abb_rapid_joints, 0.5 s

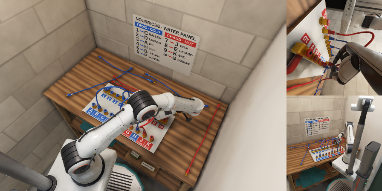R joints 48 55 77 -90 -137 10, 518 -222 119, 54 71 -46, -79 62 3, 1, tips 23 49 156, 26 79 158, 9 64 88, -14 61 80, -31 59 72. Torso joints 587. Base. Camera -125 -336 1124, 58 14 -80, 24 -97 0
MoveAbsJ [47.9,55.4,77.0,-90.0,-136.7,9.5], vmax, fine, tool0;
g_MoveTo 1.0;
Set_thumb [23.3,49.5,156.1];
Set_index [26.4,79.4,157.6];
Set_middle [9.2,64.1,88.3];
Set_ring [-14.2,61.3,79.6];
Set_little [-31.4,59.2,72.2];
Set_torso [587.0];
Set_base [0.0,0.0,0.0];

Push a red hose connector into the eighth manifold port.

MoveAbsJ [47.6,55.8,76.9,-90.3,-136.4,9.3], vmax, fine, tool0;
g_MoveTo 0.4;
Set_thumb [27.6,76.3,141.0];
Set_index [30.8,55.5,142.4];
Set_middle [9.2,64.0,88.4];
Set_ring [-14.4,61.5,79.4];
Set_little [-30.8,59.1,72.4];
Set_base [0.0,-0.1,0.0];
